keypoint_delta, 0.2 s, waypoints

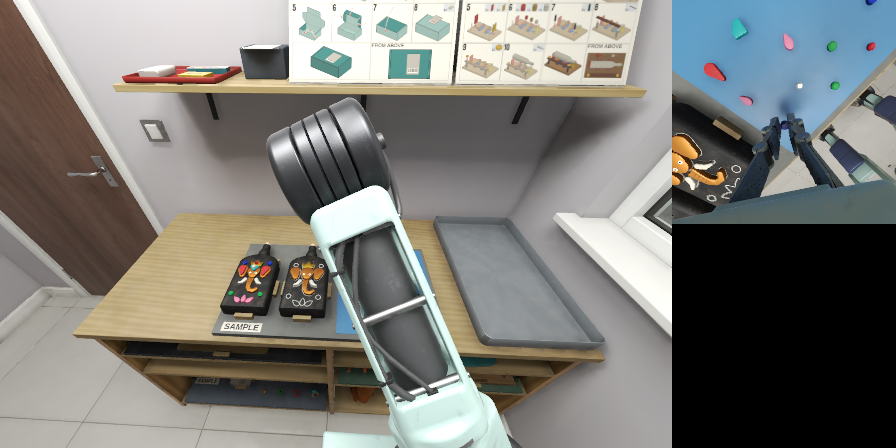R 61 658 425, 0 100 0, 78 0 -62, 14. Base. Camera 734, 0 64 77, 100 0 0

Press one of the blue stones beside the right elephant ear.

R475484533504500497497500503
